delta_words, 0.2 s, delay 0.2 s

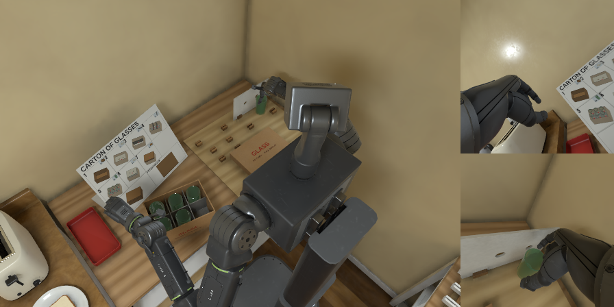R 150 1172 1201, -25 97 5, 16 -1 99, 44, tips 12 1 104, 13 78 105, 6 37 62, -9 34 55, -18 33 50. L -379 1015 529, -57 71 42, 57 71 -41, 9, tips 13 -24 104, 13 -55 105, 6 -37 62, -9 -34 56, -18 -33 50. Base. Camera 2173, 0 81 59, 100 0 0

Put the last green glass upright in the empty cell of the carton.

R right 12 down 1 away 25 tipnear 1 cw 7 open 1t500500500i500500500m500500500l500500500 L right 0 close 1t500500500i500500500m500500500r500500500l500500499 B500500500
